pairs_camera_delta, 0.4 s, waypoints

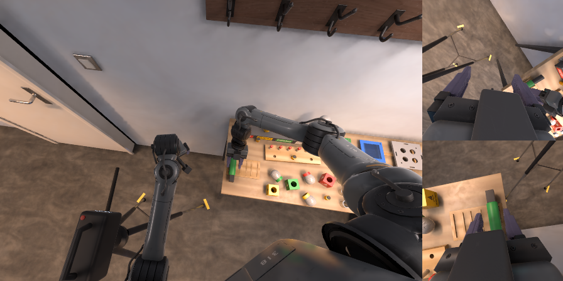R 115 122 897, -7 77 63, -99 -13 5, 48. L -150 70 751, -6 26 96, 85 -49 19, 94. Base. Camera 966, 0 -36 -93

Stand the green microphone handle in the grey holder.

R: position x=+1 y=+19 z=+48 | L: position x=+0 y=+0 z=+0 | base forward=+0 left=+0 turn_left=+0.0
